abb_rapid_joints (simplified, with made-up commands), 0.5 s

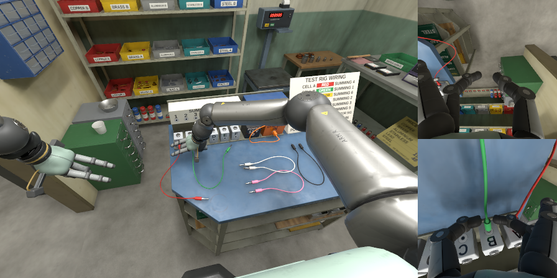R joints 86 18 -108 78 -49 -12 61, 662 -31 884, 34 20 -92, 1 98 22, 18, tips 0 -19 129, 23 95 136, 0 17 130, -23 97 134. L joints 129 66 -127 121 -72 4 43, 488 341 1054, 21 -4 -98, 17 99 -1, 20, tips 0 19 144, 23 -103 129, 0 -18 146, -23 -102 129. Torso joints 789. Base. Camera 134 -14 1517, 68 -13 -72, -19 -98 0
T_ROB_R: MoveAbsJ [85.6,18.3,-108.2,78.0,-49.2,-11.6,60.9], v10, fine, tool0;
T_ROB_R: g_MoveTo 17.5;
T_ROB_R: Set_thumb [0.0,-18.7,128.9];
T_ROB_R: Set_index [23.0,94.6,135.8];
T_ROB_R: Set_middle [0.0,16.6,130.2];
T_ROB_R: Set_ring [-23.0,97.3,133.7];
T_ROB_L: MoveAbsJ [128.9,65.7,-127.2,121.2,-71.9,4.3,43.0], v10, fine, tool0;
T_ROB_L: g_MoveTo 19.6;
T_ROB_L: Set_thumb [0.0,19.2,144.5];
T_ROB_L: Set_index [23.0,-102.7,129.1];
T_ROB_L: Set_middle [0.0,-18.1,146.4];
T_ROB_L: Set_ring [-23.0,-102.5,129.2];
Set_torso [789.3];
Set_base [0.0,0.0,0.0];

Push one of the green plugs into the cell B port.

T_ROB_R: MoveAbsJ [85.6,18.2,-108.3,77.9,-49.2,-11.6,60.8], v10, fine, tool0;
T_ROB_R: g_MoveTo 9.0;
T_ROB_R: Set_thumb [0.0,-13.7,128.9];
T_ROB_R: Set_index [23.0,102.9,129.4];
T_ROB_R: Set_middle [0.0,12.5,131.1];
T_ROB_R: Set_ring [-23.0,102.6,129.4];
T_ROB_L: g_MoveTo 19.9;
T_ROB_L: Set_thumb [0.0,19.6,144.6];
T_ROB_L: Set_index [23.0,-102.6,129.2];
T_ROB_L: Set_middle [0.0,-17.5,146.3];
T_ROB_L: Set_ring [-23.0,-102.9,129.5];
Set_base [0.1,0.1,0.0];
